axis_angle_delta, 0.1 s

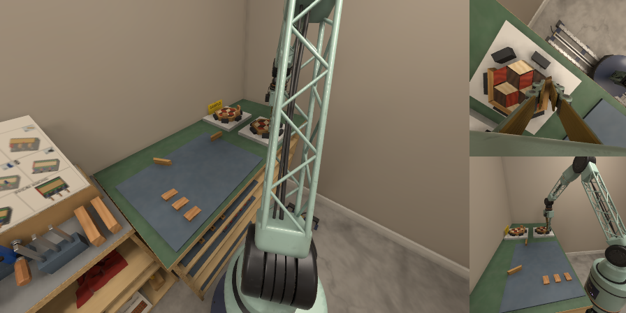R 387 -684 85, 0 1 -100, -49 87 1, 15. Base. Head -52 41. Camera 32 144 601, 47 -59 -66, -79 -62 0

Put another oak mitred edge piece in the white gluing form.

position: 0.0 0.0 -0.2; rotation: -0.75 -0.65 -0.11 0.1; gripper: 1.0
